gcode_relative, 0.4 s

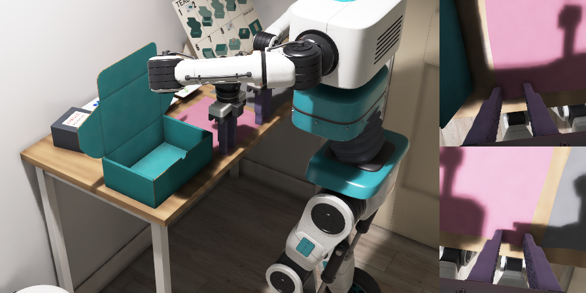R 323 -88 15, 0 0 -100, 1 -100 0, 34. L 329 110 16, 0 0 -100, 0 -100 0, 34. Base. Camera -509 1440 1106, 45 -69 -57, -84 -54 0

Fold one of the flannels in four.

T1 G91 G1 X-0.1 Y0.0 Z-3.9
T2 G91 G1 X-0.1 Y0.1 Z-2.3
